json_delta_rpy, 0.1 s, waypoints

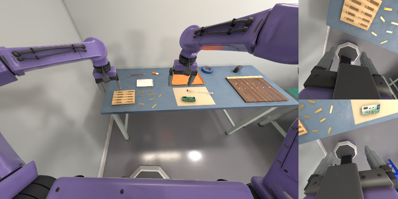R 530 -150 270, 0 0 -100, 0 -100 0, 94. L 513 218 238, -1 1 -100, 25 -97 -1, 76. Camera 127 2 624, 63 1 -77, 2 -100 0

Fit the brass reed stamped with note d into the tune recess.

{"right": {"position": {"x": -0.5, "y": -14.1, "z": 10.9}}, "left": {"position": {"x": 24.2, "y": -100.1, "z": -62.8}, "rotation": {"roll": -0.5, "pitch": -0.4, "yaw": 13.1}, "grip": 0.73}}
